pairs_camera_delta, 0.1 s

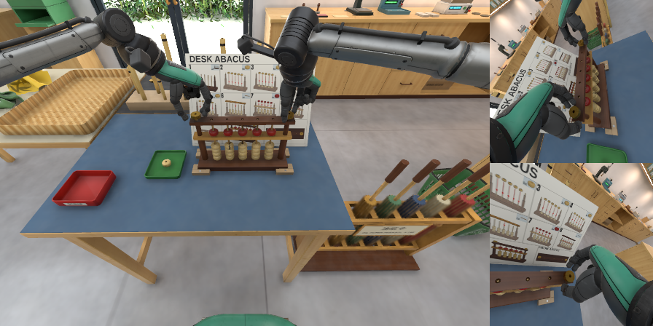R 116 -134 507, -1 67 74, 49 -64 59, 35, tips 15 22 124, 23 72 125, 7 72 125, -10 41 66, -21 39 59. L -134 -133 506, 0 68 73, -87 36 -34, 35, tips 15 -22 124, 23 -72 125, 6 -72 125, -10 -40 66, -21 -39 60. Base. Camera 476, 0 -68 -74

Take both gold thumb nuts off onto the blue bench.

R: position x=+0 y=+0 z=+0 rotation rx=-0.6 ry=+18.8 rz=+19.8 grip=-1 thumb thumb_x=+0 thumb_y=+0 thumb_z=+0 index index_x=+0 index_y=+0 index_z=+0 middle middle_x=+0 middle_y=+0 middle_z=+0 ring ring_x=+0 ring_y=+0 ring_z=+0 little little_x=+0 little_y=+0 little_z=+0 | L: position x=+1 y=+0 z=+0 rotation rx=+0.0 ry=+18.4 rz=+19.7 grip=+1 thumb thumb_x=+0 thumb_y=+0 thumb_z=+0 middle middle_x=+0 middle_y=+1 middle_z=+0 ring ring_x=+0 ring_y=+0 ring_z=+0 little little_x=+0 little_y=-1 little_z=-1 | base forward=+0 left=+0 turn_left=+0.0
